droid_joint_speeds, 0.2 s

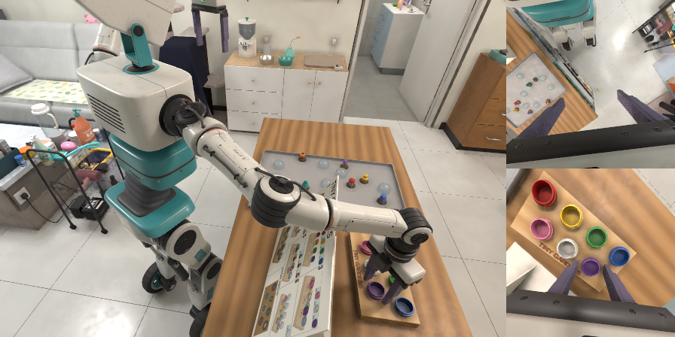R joints 108 107 -120 58 -88 76 -20, 165 -771 51, 0 0 -100, -47 -88 0, 61. L joints 144 15 -114 72 140 -101 51, 432 88 468, 0 0 -100, 0 100 0, 128. Torso joints 388. Base. Camera -345 -760 781, 60 50 -63, 64 -77 0

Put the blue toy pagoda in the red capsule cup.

[-0.15, 0.02, 0.57, 0.25, -0.19, 0.31, 0.22, 0.70, 0.00, -0.01, 0.00, -0.01, 0.00, 0.00, 0.00, 0.00, 0.000, 0.000, 0.000, 0.00]
